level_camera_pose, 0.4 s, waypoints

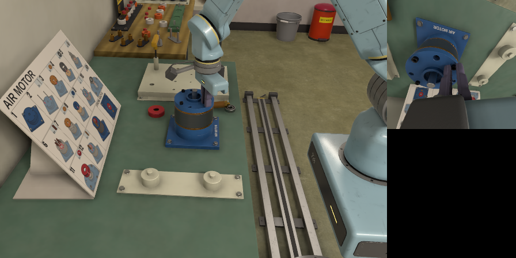R 41 462 785, 0 100 0, 42 0 -91, 8. Base. Camera 574, 1 58 81, 100 -2 0
R510616446500600500542500409008 B500500500

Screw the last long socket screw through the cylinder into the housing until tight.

R511616446500600500451500413000
